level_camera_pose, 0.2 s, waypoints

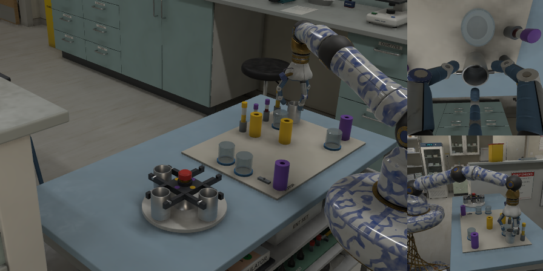R 340 682 1686, 0 100 0, -26 0 97, 61, tips 0 -39 146, 34 20 147, -34 19 147. Base. Camera 764, 1 44 90, 100 -3 0
R585670672500600500474500597061t500500500i500500500m500500500 B500500500

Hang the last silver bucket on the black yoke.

R585671672500600500474500597044t500510500i491495500m510495500 B500500499
